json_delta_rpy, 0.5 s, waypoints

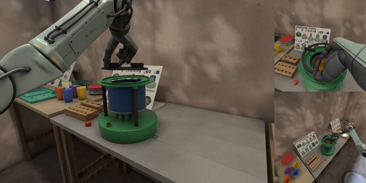R 675 45 315, 0 57 -82, 100 0 0, 34, tips 20 19 148, 19 91 150, 8 54 76, -14 52 68. Base. Camera 234 -412 357, 76 60 -25, 61 -79 -3

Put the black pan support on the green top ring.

{"arm": {"position": {"x": 0.2, "y": -0.4, "z": -31.9}, "rotation": {"roll": -0.1, "pitch": -0.2, "yaw": -0.6}, "grip": 0.16, "thumb": {"thumb_x": 1.2, "thumb_y": 23.3, "thumb_z": -3.9}, "index": {"index_x": 3.5, "index_y": -23.9, "index_z": -4.9}, "middle": {"middle_x": 0.0, "middle_y": -0.4, "middle_z": 0.2}, "ring": {"ring_x": 0.0, "ring_y": 0.1, "ring_z": 0.0}}, "base": {"forward": -0.1, "left": 0.0, "turn_left": 0.0}}
